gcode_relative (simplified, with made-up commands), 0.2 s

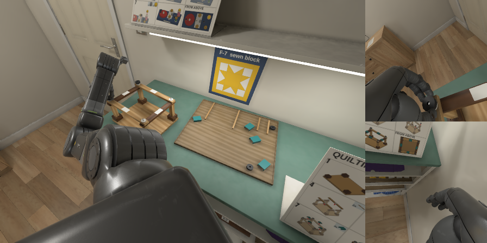R 277 -376 204, -25 4 -97, 95 -16 -26, 96, tips 15 -12 123, 21 106 124, 4 106 125, -13 107 122, -28 104 102. L -16 783 170, 0 1 -100, 61 -80 -1, 19, tips 16 -30 124, 24 -64 125, 6 -64 124, -10 -40 62, -21 -39 56. Base. Head 62 46. Camera 28 72 618, 32 61 -72, 88 -47 0

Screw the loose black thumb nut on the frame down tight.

T1 G91 G1 X-0.1 Y-0.5 Z-0.1
T2 G91 G1 X-1.2 Y-1.2 Z-0.3 A-0.1 B0.0 C-20.3 S4.1
T2 M100 (thumb) 0.6 -3.5 -2.1
T2 M100 (index) 0.1 1.4 -1.3
T2 M100 (middle) 0.1 1.8 -1.0
T2 M100 (ring) 0.0 0.0 -1.5
T2 M100 (little) -0.8 0.0 -0.9
